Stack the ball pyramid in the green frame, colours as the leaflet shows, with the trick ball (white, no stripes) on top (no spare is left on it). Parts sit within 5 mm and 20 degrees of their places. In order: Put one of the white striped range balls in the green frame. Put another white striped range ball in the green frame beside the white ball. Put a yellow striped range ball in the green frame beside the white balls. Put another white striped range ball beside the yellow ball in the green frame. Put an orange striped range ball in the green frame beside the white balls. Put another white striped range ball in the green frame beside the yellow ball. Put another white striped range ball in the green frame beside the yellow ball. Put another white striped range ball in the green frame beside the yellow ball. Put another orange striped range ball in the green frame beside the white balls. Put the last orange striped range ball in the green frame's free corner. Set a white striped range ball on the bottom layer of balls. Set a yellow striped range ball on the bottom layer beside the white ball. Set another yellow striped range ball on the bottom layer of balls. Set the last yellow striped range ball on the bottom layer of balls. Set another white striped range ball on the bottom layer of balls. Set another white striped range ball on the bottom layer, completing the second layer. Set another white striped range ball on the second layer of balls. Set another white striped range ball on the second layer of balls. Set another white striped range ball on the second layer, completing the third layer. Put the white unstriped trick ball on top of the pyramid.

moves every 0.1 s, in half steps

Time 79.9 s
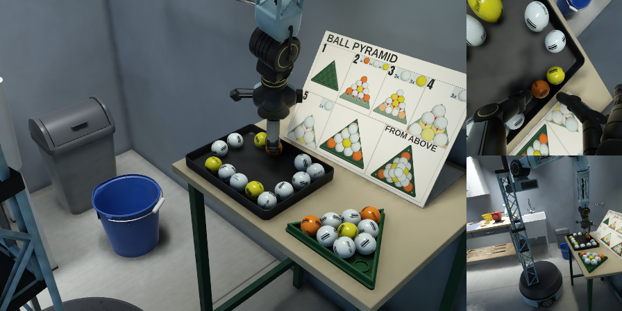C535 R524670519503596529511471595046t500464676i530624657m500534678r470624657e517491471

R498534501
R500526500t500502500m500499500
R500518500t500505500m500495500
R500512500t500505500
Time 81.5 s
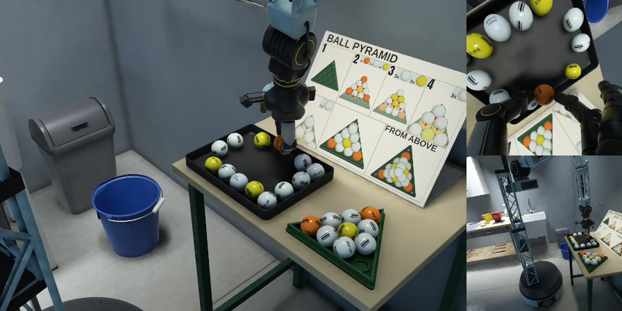C535 R528664506500596527490473596036t500469676i530606670m500528678r470606671e518486457

R537480400496452493500i500492505r500492504
R536494398497450495500i500492504r500493503
R536498398497452495500r500495502
R536500398498452492500r500496502
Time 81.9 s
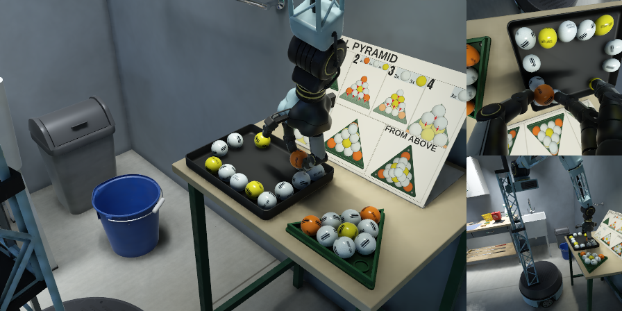C535 R537661482495597523451478584036t500469676i530596676m500528678r470597675e514489427

R536500403499452491500
R535502401499452491500
R537500400499452491500i500498501
R535500401500452493500
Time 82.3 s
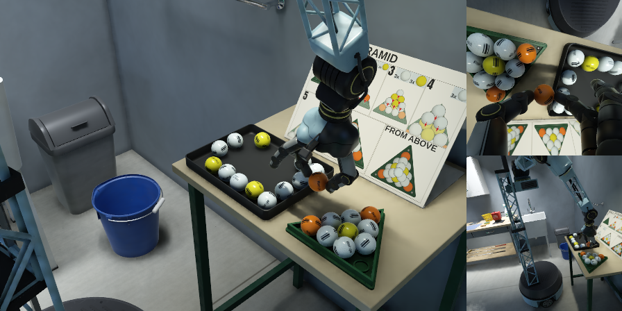C535 R545661460494598520422483561036t500469676i530595676m500528678r470594676e505496403

R533500402502452492500
R535500401502450492500
R535500401504450491500
R536502403504452491500
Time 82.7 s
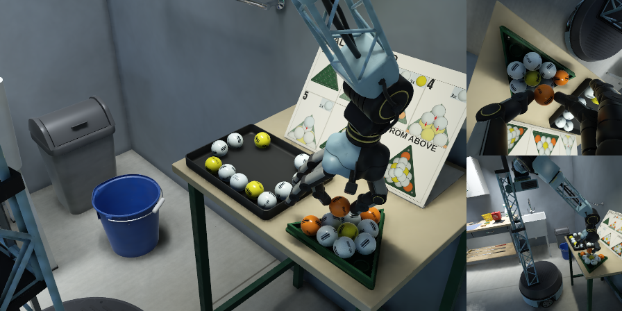C535 R552661439492598520405486528036t500469676i530594677m500528678r470594677e495505386

R533504402504452491500
R532504412503456494500
R526508425504464495500e471546473
R517506453502476496500
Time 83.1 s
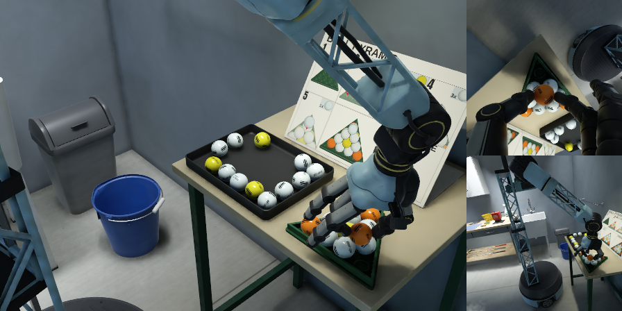C535 R559663421490597521401490498036t500469676i530594677m500528678r470594677e487515378

R510504473501488497500
hold
R503500501499500498500
hold
